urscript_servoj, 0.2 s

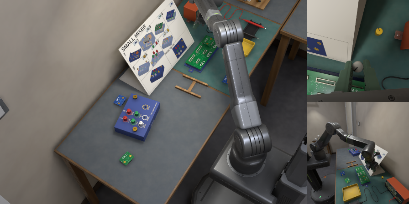R joints 43 65 36 19 68 114, 617 -513 113, 36 8 -93, 30 -95 3, 17. Torso joints 450. Base. Camera -75 752 1652, 34 -41 -85, -83 -56 -6
servoj([0.7526, 1.1304, 0.6262, 0.3388, 1.1801, 1.9812])
rq_move(216)
set_torso([0.450])
set_base([0.000, 0.000, 0.0000])

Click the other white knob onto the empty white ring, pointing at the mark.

servoj([0.6901, 1.0621, 0.7430, 0.2883, 1.2091, 1.7624])
rq_move(255)
set_base([0.000, 0.000, 0.0002])
